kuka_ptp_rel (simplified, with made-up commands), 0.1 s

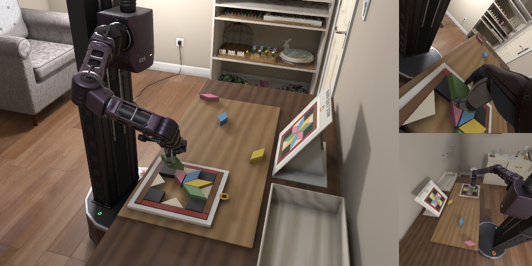R joints 74 67 -91 80 125 -76 -100, 426 -315 99, 0 1 -100, -22 97 1, 22, tips 12 15 104, 12 62 105, 5 37 58, -8 35 51, -18 34 46. Torso joints 647. Base. Camera 923 -1150 824, -36 76 -54, 89 45 3

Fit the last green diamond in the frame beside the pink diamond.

PTP_REL {A1 -0.70, A2 -0.68, A3 0.03, A4 -2.52, A5 0.46, A6 -0.41, A7 -1.61}
GRIP(7.3)
